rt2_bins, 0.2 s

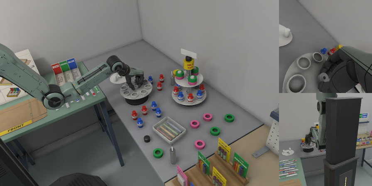R 674 -100 94, 0 0 -100, 100 6 0, 19, tips 20 36 148, 31 75 150, 8 74 150, -14 52 68. Base. Camera 42 -989 893, 46 63 -62, 73 -67 -14

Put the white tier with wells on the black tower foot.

0 126 132 128 128 129 128 245 128 128 128 128 128 128 128 128 128 128 128 128 128 128 128
